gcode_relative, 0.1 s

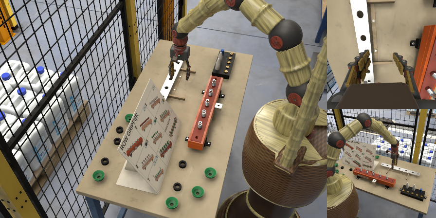R 669 -95 927, 0 0 -100, -94 -35 0, 68. Base. Camera -142 1054 2136, 44 -54 -72, -79 -61 -2

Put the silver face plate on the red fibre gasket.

G91 G1 X15.8 Y-6.0 Z-5.8
